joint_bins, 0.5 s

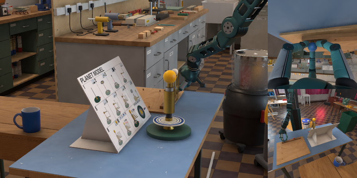R joints 35 29 34 -40 -42 -44, 523 -329 46, 62 -16 -77, 58 75 32, 25, tips 0 -20 152, 18 10 153, -19 11 152. Torso joints 840. Base. Camera 174 1817 647, 24 -93 -27, -97 -25 0

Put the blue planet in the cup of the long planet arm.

128 122 145 136 119 118 18 128 129 128 128 128 128 129 128 128 128 128 128 128
